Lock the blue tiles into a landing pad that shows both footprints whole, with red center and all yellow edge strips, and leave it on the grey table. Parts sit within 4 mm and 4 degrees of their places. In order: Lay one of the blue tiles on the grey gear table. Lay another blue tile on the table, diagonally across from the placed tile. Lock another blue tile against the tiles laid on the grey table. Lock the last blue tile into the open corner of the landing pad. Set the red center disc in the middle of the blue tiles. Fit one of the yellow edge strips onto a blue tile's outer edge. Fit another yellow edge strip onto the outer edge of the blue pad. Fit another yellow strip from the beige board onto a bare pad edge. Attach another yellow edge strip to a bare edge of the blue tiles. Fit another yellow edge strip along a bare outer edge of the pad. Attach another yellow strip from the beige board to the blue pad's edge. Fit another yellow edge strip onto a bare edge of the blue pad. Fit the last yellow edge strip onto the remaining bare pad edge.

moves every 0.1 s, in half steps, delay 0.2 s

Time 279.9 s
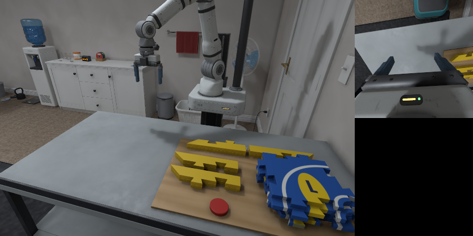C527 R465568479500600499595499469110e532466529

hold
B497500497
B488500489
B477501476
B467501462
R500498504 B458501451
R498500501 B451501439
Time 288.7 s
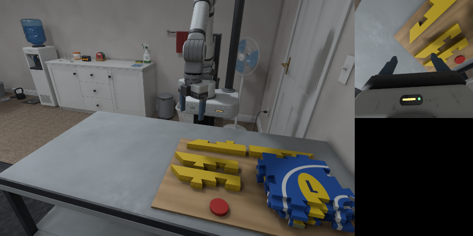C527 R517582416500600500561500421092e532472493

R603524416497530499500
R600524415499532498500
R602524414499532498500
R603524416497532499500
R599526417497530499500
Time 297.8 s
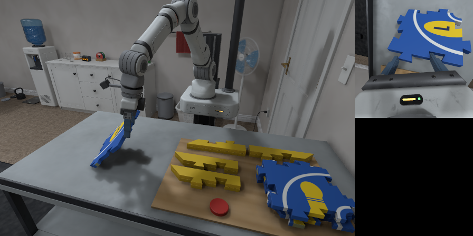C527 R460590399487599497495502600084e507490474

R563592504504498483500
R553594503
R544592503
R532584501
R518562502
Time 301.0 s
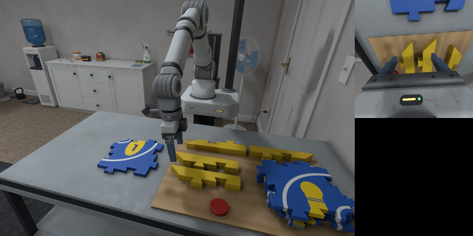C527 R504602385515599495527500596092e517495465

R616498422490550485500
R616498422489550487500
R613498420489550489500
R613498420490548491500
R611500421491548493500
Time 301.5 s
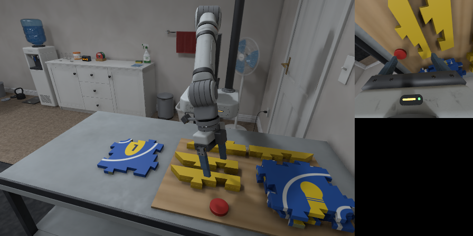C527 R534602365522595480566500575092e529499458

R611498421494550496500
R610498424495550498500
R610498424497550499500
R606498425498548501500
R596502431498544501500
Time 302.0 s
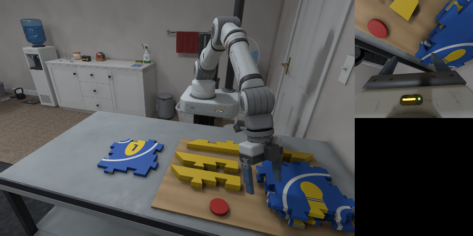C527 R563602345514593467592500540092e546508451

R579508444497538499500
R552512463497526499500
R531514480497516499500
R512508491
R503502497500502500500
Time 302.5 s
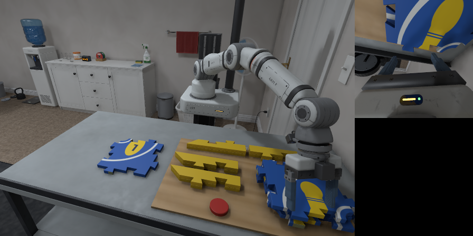C527 R584604331503593464600500509092e561530442

hold
hold
hold
hold
hold
R501506502
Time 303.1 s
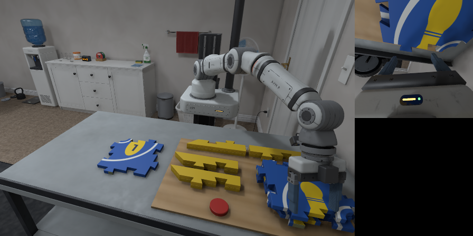C527 R584605331503593464600500507092e562534441

R501516504500498500500
R500528506
R500534506500498500500
R500530504
R501522502500500500460
R501512502500500500460
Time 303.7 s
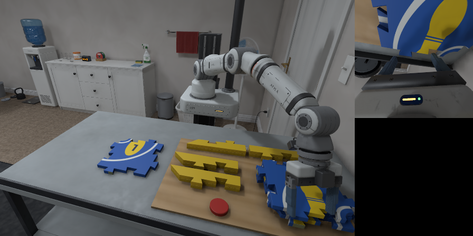C527 R584610332503593464600500508092e562534441

R501504502500500500460
R499500503500500500460
R499498503500500500490
R501498502500500500490
R500498500500500500490
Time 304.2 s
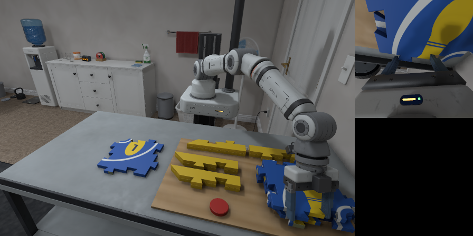C527 R585613332503593464600500508083e562534441

hold
hold
hold
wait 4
R500484504
R497468510
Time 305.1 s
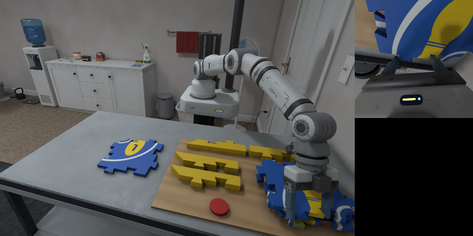C527 R584613332503593464600500508083e562535441

R497440520
R496416529
R496398536
R497392542504500499500
R497394548513500499500
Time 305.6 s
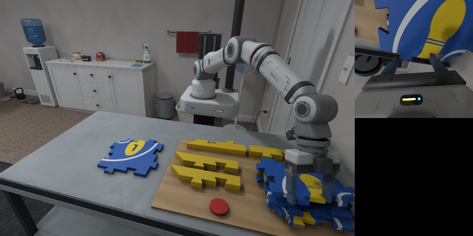C527 R584600336502593464600501508083e562524445

R498396552523500500500
R497404559532500501500
R497410570537502501500
R496422585534502500500
R494430592528502500500
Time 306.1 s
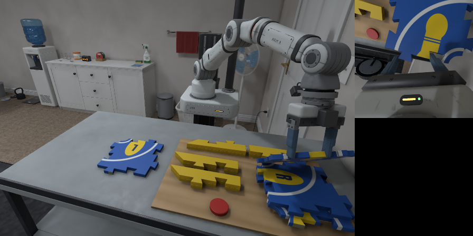C527 R583574350501598480600500509083e560510452

R493442584522500500500
R493452567515500501500
R489466545510500498500
R479474534
R455484539
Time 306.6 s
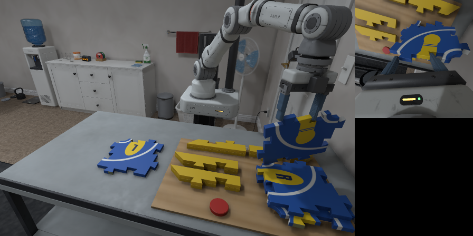C527 R581560369499600498600501508083e559499460

R433490554
R412492572
R400494581
R395498585
R395498585
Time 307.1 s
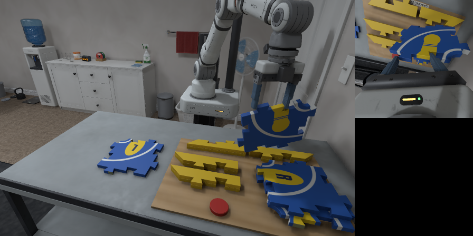C527 R565557382500600499600500508083e552485472

R396496587502502499500
R396496587
R395496585
R397496582504500499500
R397496582
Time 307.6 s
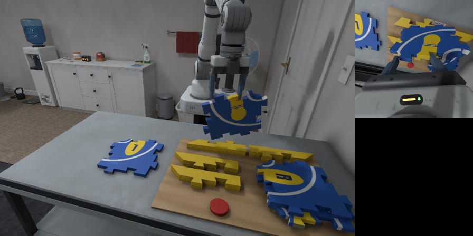C527 R538557404500600498600500508083e540472492

R395498585
R395496585
R395496585
R395496583502502499500
R395498583
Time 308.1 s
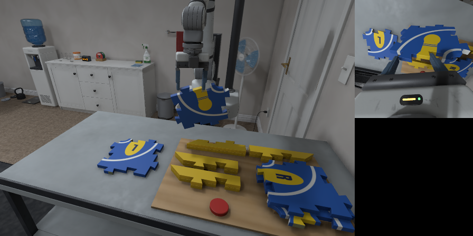C527 R510557425500600499600500508083e534466509

R395496583
R395496583
R394496581501502497500
R394498581
R394498581
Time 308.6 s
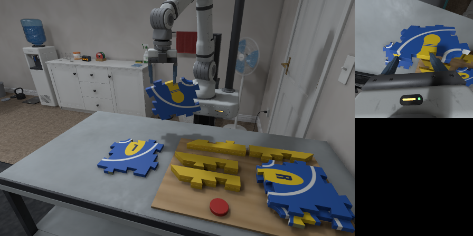C527 R483558447500600499600501507083e531464520

R395496583
R394496581
R392496582504502499500
R392498582508502499500
R392498582513500499500
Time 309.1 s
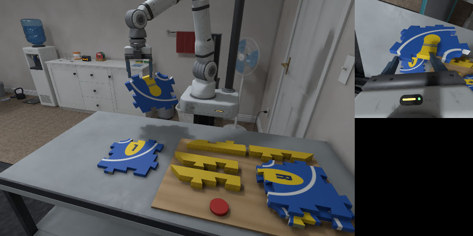C527 R455558468500600499600500506083e525464522

R393496584515500501500
R393496584515502499500
R391496584515502499500
R392500582515502501500
R402508574517500500500
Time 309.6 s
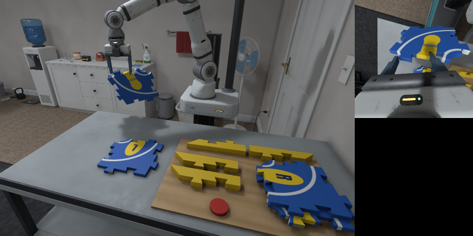C527 R428558489500600509600500506083e511468521

R417520564517500500500
R441542542515500501500
R467558521515502499500
R489562498510502498500
R497556480
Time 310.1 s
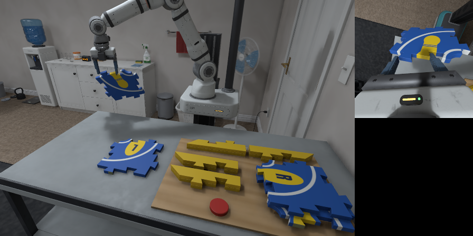C527 R407565505498598521600501506083e494475520

R501540452
R505526428
R504524411499500498500
R504530404495500498500
R504542404489500498500
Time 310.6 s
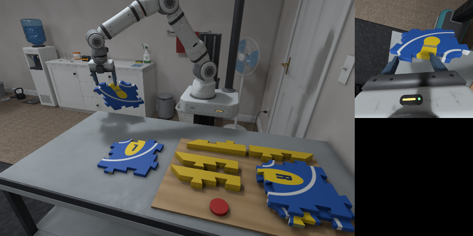C527 R407577494499597524600500505083e487480514

R505554402484498498500
R505562406480498499500
R504568411478500498500
R504576421475500497500
R505584428477498496500
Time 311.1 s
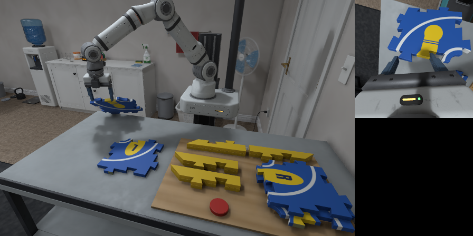C527 R408590470499599513600501505083e482487503

R504592437483498496500
R503596447
R503594458
R503584469
R502564482
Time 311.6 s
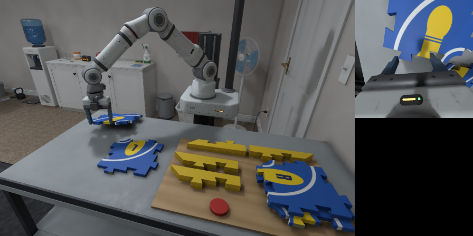C527 R409614453500600500600500506083e474499494

R501542491
R501518497
hold
hold
hold
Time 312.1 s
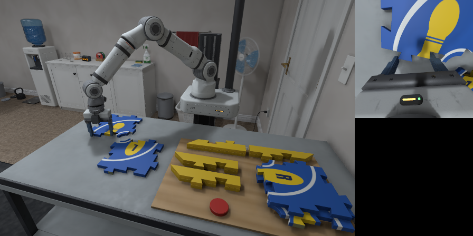C527 R409625450500600500600500506083e470508489

hold
R501508497
R500508496
R499506492
R501506491
R501506491
R499506492
hold
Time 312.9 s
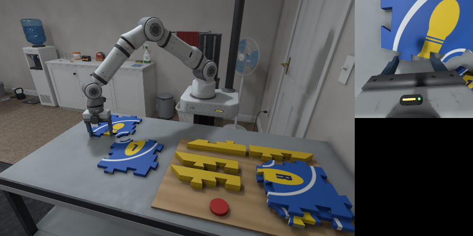C527 R409625448500600500600500506083e470508489

hold
hold
R502508499498500501510
R502508499498500501508
hold
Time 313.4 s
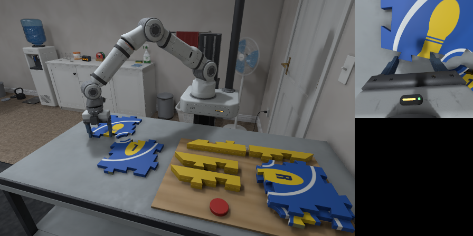C527 R409625447501600500600499506083e470509488

hold
R499496503
R499486503
R501472502
R500450500
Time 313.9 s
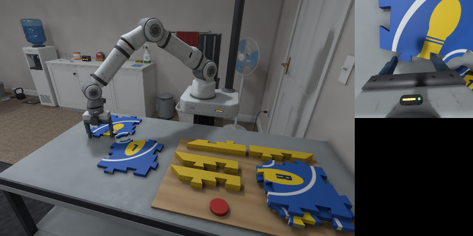C527 R409626447500600499600500506091e470509488

R504432499
R515426490
R533436481
R559458463
R581480448
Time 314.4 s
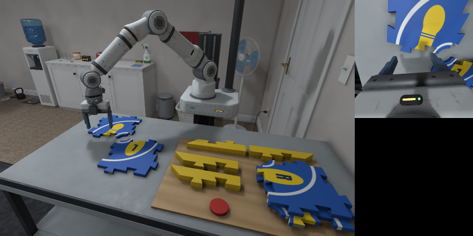C527 R411611446500600499600500506091e474501490

R598494437
R607498432
R610498428497500499500
R611498428496500500500
R611500428494500500500
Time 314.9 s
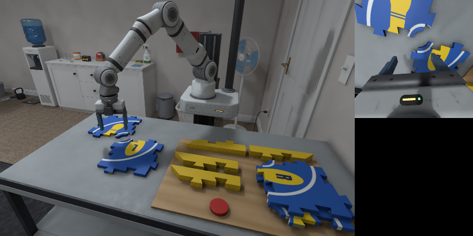C527 R434607431500600499600500506091e487494485

R610500428491498499500
R609500426491498499500
R609498426490500497500
R611498426489500498500
R610498428489500498500
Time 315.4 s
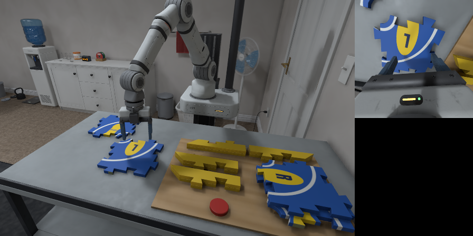C527 R463607412500600493600500506091e501490478

R610500428489500500500
R609500426489500500500
R611500426489500498500
R611498426489500498500
R611498426489500500500
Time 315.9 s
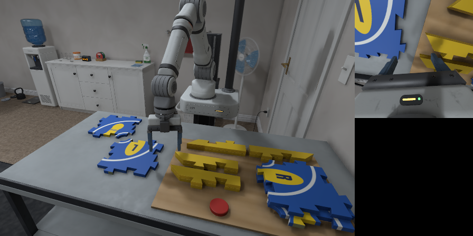C527 R492607393500599484600501506091e515489471

R609498426491498499500
R610498428491498499500
R610498428491500499500
R610498428493500498500
R609498426495500498500
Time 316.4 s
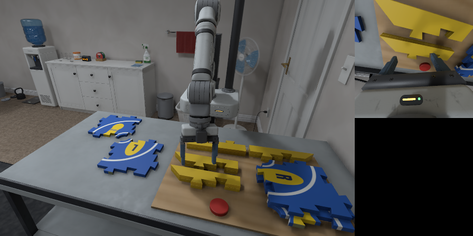C527 R521606375501597476600501506091e529493464

R609498426496500500500
R610498428496500500500
R610498430
R608498429
R608500429
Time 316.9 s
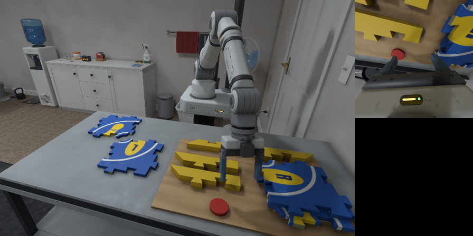C527 R550606356502596472600500506091e543503455

R608500429
R596502438
R579506449
R553512465
R531514480
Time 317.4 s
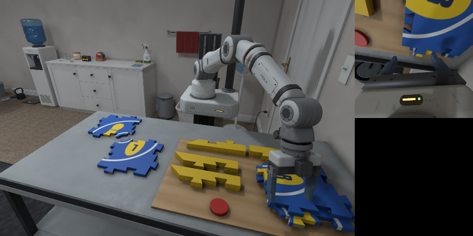C527 R577607339502596473600500506091e557523444

R512508491
hold
hold
hold
R498500501
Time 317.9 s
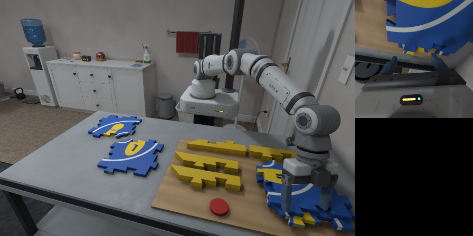C527 R583609335502596472600500507091e561535441

hold
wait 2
R508502505
R515508511500498500500
R518518513
R512530508500498500500
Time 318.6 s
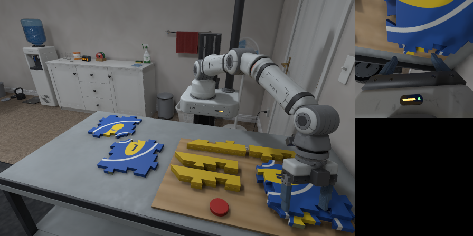C527 R583609336502596472600500507091e562534441

R506532504
R501526502500498500460
R499514503500500500460
R499506503500500500460
R501500502500500500460
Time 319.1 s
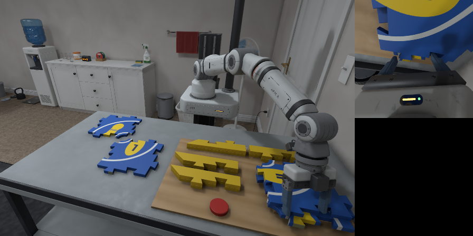C527 R586616338503596472600500508091e563534441

R501500502500500500490
R501500502500500500490
R500500500500500500490
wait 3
R500488504
R499470509
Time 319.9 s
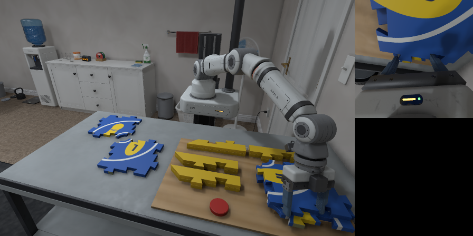C527 R586616338503596472600500508083e563534441

R496438519
R496414529
R495396538
R497390542504500499500
R497390548513500499500
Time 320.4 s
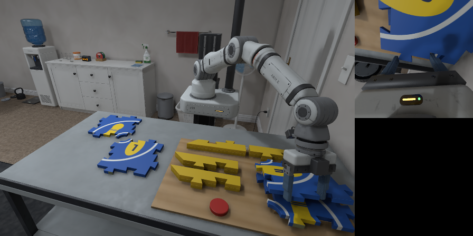C527 R585604342502596472600500508083e562524445

R497396555523500500500
R497404565528502500500
R498410578528502500500
R496424589526500501500
R494436592522500500500
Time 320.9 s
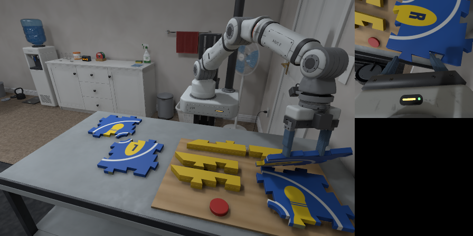C527 R584578356501599486600501508083e561508453

R495448572515502501500
R493454550510502498500
R478466532506506498500
R454478526501514497500
R423484534499526498500
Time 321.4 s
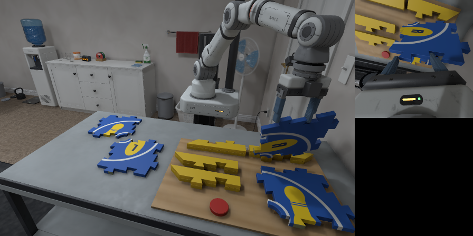C527 R582564374500600499600500508083e559495463

R399490543502534499500
R383494551504538499500
R377498553503538497500
R375498554501540497500
R374496552502540499500
